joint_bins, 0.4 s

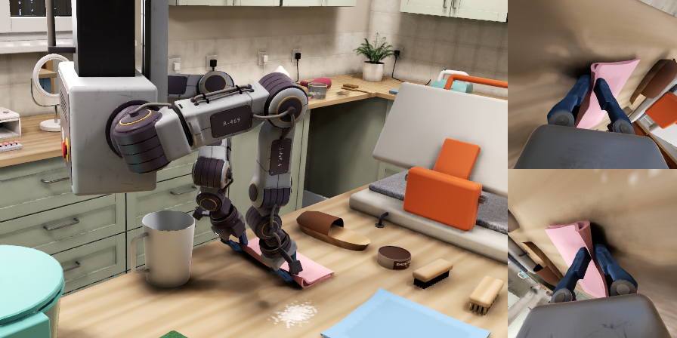R joints 111 1 13 115 3 34 -108, 388 -132 26, 49 18 -85, -80 -29 -52, 5. L joints 98 -21 45 103 67 22 -35, 329 41 26, 50 18 -85, 80 28 53, 4. Torso joints 686. Base. Camera -159 -1230 671, 36 88 -31, 93 -36 6

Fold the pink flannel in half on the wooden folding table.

129 129 128 128 126 128 127 66 128 130 130 128 129 128 126 68 128 128 128 128
